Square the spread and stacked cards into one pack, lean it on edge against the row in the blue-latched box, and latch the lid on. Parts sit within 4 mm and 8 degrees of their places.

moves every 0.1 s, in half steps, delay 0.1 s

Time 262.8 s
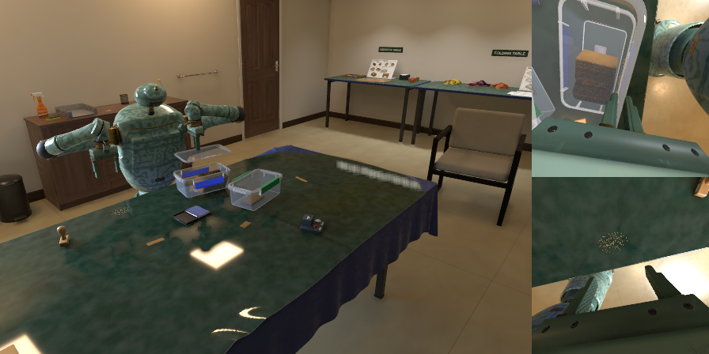C522 R316654646500600499431499428084e249624654 L406650724501600501443500582011e459613769

hold
hold
hold
hold
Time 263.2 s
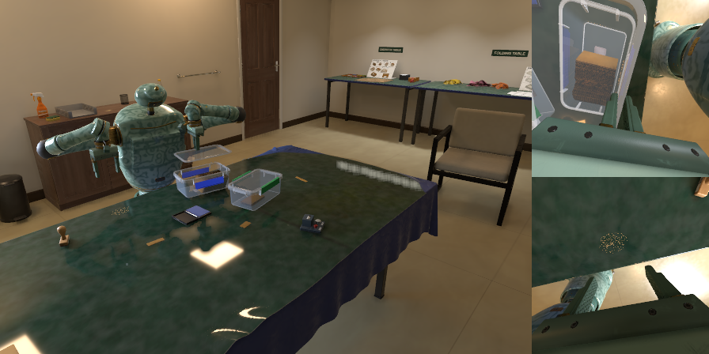C522 R316653646500600499431499428084e249624654 L406650723500600500443500582011e459613769

L489534496499500502500
L478570490501502504500
L474582489502502507500e501574471
L477570492502500507500e501570479
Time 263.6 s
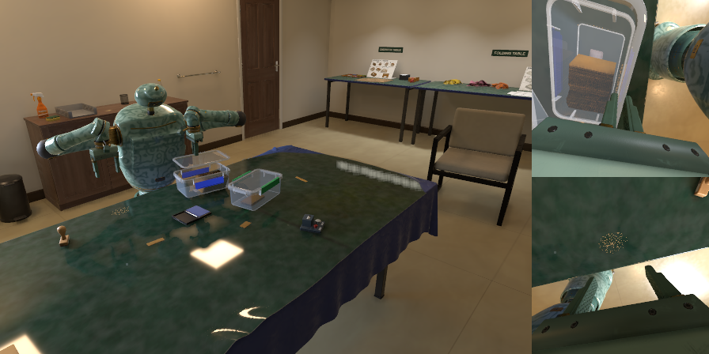C522 R316653646500600499431499428084e249624654 L403660722498600501444498583011e459618766

L486548497
L494530500
L500518500
L504512499
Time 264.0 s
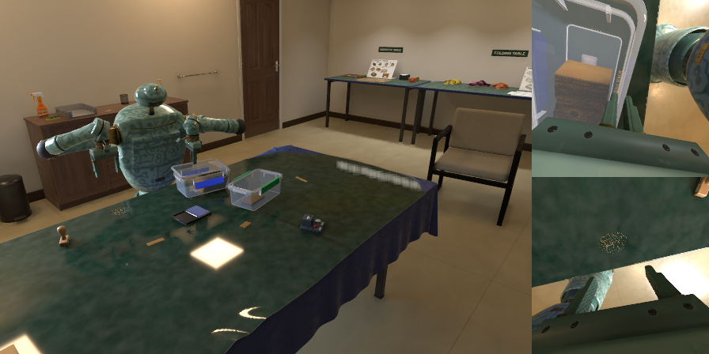C522 R316653646500600499431499428084e249625654 L401669721496600502444496583011e459629763

L506504500
L506500500
L506498500
L508500501
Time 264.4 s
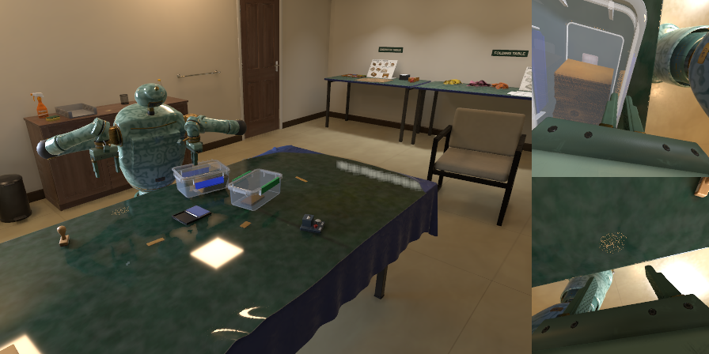C522 R316653646500600499431499428084e249625654 L402671721496600502444496583011e459630764

L506500500
L506500500
L504500499499500497500
L500504500
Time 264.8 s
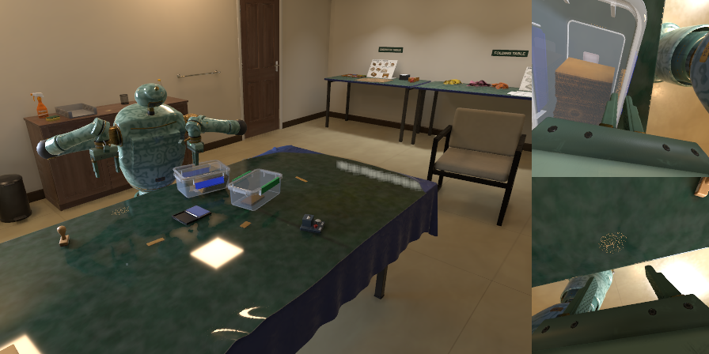C522 R316653646500600499431499428084e249625654 L404671721496600502444496583011e460631765

L498506499497500497500
L497506501
L499504502499500497500
L499504502499500497500
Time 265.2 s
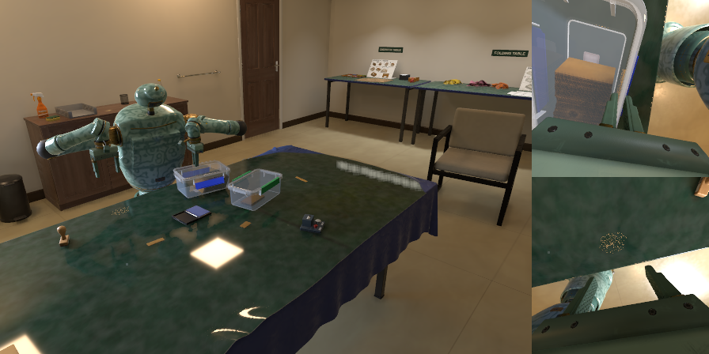C522 R316653646500600499431499428084e249625654 L403672721497600501444498583011e460631765

L499504502499500497500
L497506501499500496500
hold
hold
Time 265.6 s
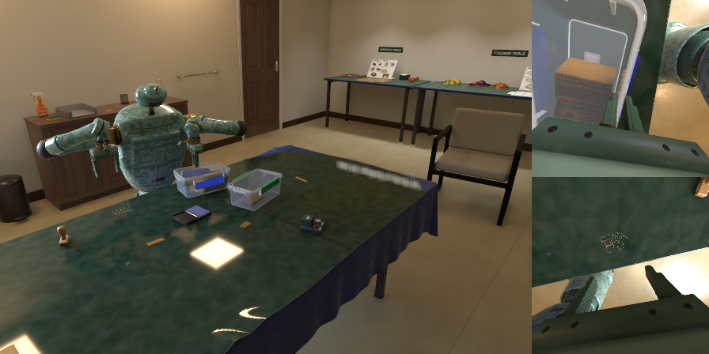C522 R316653646500600499431499428084e249625654 L403673721500600499443501582011e460632764

hold
L499502502
L499504502
hold
hold
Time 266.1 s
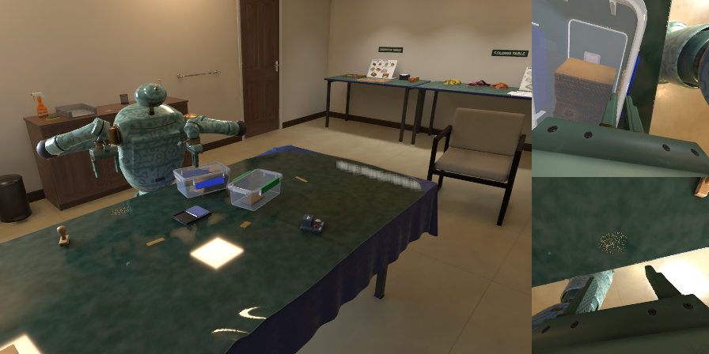C522 R316653646500600499431499428084e249625654 L403674721500600499443501582011e460632764

hold
hold
L499500502
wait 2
L499500502502502501515
hold
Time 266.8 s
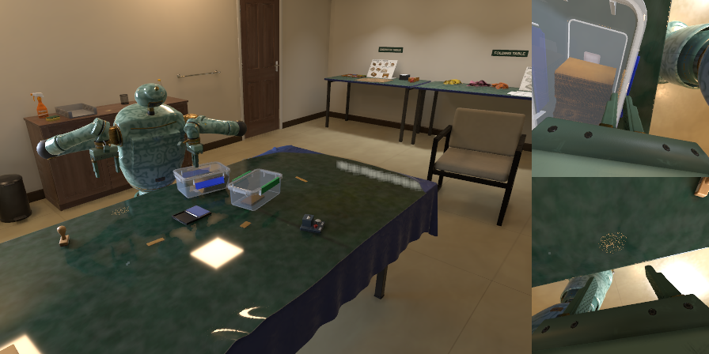C522 R316653646500600499431499428084e249625654 L403673721500600499443501582011e460632764

hold
L502500501501500498500
hold
hold
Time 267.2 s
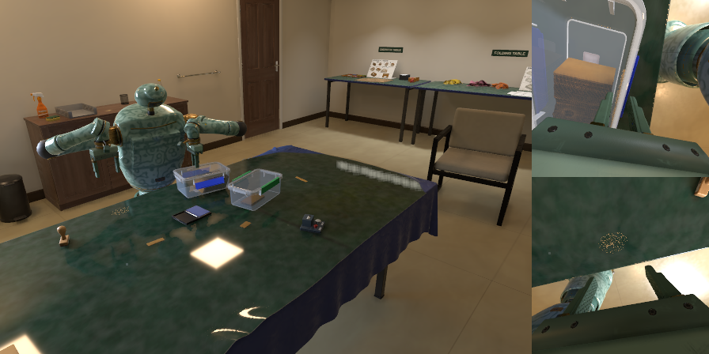C522 R316653646500600499431499428084e249625654 L403674721500600499444500583026e460632764

L500492500
L499482502
L504464495
L513448481
